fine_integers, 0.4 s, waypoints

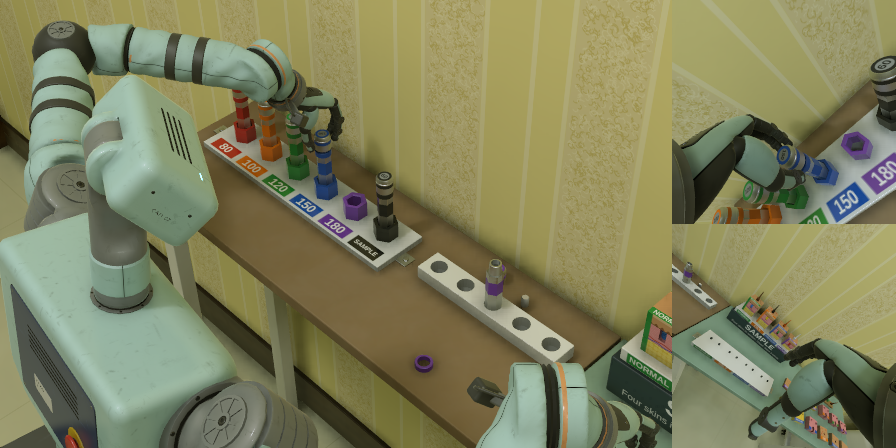R 317 -471 329, 0 0 -100, 100 0 0, 81, tips 13 -10 103, 18 89 104, 3 90 105. L 527 339 126, -1 -1 -100, -98 -18 1, 32, tips 13 -17 105, 20 -62 106, 6 -62 105. Base. Camera -212 -875 1237, 39 63 -67, 82 -57 -5
31683,-47060,32918,-22183,-22207,10,8060,1260,-1033,10330,1784,8897,10428,338,8962,10529,52709,33884,12555,24080,-20050,-17,3215,1291,-1696,10469,2035,-6191,10583,565,-6152,10526,0,0,0

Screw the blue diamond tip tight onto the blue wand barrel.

31702,-47078,32908,-22187,-22215,2,8060,1258,-1031,10331,1785,8896,10429,337,8961,10529,52789,33923,12548,30009,-9323,-26,3292,1302,-1610,10469,1956,-6258,10579,564,-6159,10522,5,-7,-1
